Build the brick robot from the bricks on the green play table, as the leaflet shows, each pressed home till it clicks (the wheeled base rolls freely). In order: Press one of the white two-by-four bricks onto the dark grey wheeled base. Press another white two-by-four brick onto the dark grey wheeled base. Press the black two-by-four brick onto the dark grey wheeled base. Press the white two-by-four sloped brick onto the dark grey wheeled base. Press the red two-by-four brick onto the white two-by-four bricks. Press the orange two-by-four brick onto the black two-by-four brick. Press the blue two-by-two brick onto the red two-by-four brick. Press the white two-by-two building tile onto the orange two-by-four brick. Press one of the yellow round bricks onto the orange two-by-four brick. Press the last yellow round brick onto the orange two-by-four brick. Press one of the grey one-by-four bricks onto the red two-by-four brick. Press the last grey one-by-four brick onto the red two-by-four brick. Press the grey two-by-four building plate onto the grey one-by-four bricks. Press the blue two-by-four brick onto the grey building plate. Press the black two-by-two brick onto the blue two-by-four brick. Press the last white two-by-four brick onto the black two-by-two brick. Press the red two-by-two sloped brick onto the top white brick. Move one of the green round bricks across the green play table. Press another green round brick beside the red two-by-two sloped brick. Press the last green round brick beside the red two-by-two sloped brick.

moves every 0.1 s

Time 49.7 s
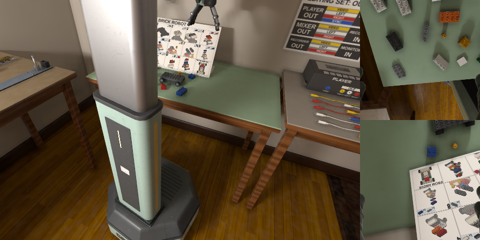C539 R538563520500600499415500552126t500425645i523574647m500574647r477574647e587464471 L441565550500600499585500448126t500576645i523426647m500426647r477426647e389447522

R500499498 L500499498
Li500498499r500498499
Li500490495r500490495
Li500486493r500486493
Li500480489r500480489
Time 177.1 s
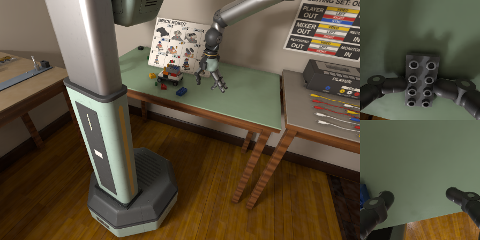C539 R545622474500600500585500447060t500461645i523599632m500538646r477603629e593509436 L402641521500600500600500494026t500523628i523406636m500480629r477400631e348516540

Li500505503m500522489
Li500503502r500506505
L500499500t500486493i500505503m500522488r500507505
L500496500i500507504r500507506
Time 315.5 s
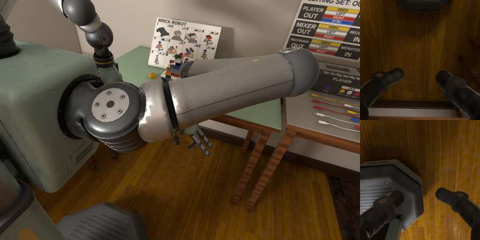C539 R518648391500600500594500465036t500472645i523602629m500526647r477603629e563542343 L449607400500600500409500541036t500528645i523398629m500474647r477398629e385510432

R499519500e500521501 L498520499e500521500
R499520499e500521501 L499520500e500521501
R499519499e500520501 L499519500e500521500
R499519500e500520501 L499520499e500521500
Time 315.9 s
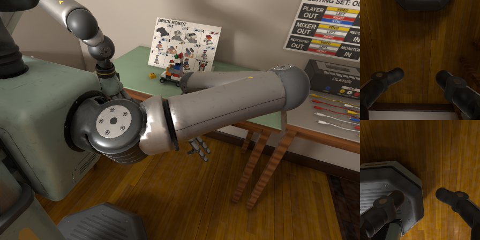C539 R518656391500600500594500465036t500472645i523602629m500526647r477603629e563551343 L449615400500600500409500541036t500528645i523398629m500474647r477398629e385519432

R499519500e500521501 L499520499e500521500
R499520499e500521501 L499520499e501521501
R499518499e500519500 L499517500e500519500
R499517499e500519500 L499518500e500519500
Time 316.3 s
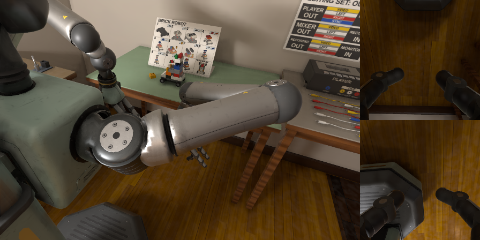C539 R518666391500600500594500465036t500472645i523602629m500526647r477603629e563560343 L449625400500600500409500541036t500528645i523398629m500474647r477398629e385528432

R499518500e500519501 L499518499e500520500
R499519500e500519501 L499519499e500521500
R499520500e500521501 L499521499e500522501
R499519500e500521501 L499520500e500521501
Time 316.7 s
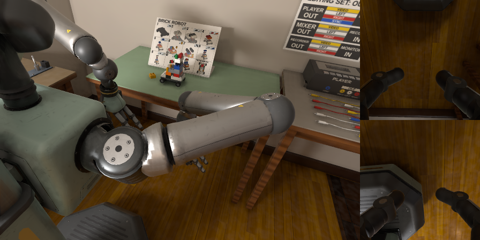C539 R518674391500600500594500465036t500472645i523602629m500526647r477603629e563569344 L449634400500600500409500541036t500528645i523398629m500474647r477398629e385536432

R500519499e500520501 L499519500e500521500
R500519499e500520500 L499519500e500520500
R499518500e500520500 L499519499e500520500
R499520500e500521501 L499520499e500521500
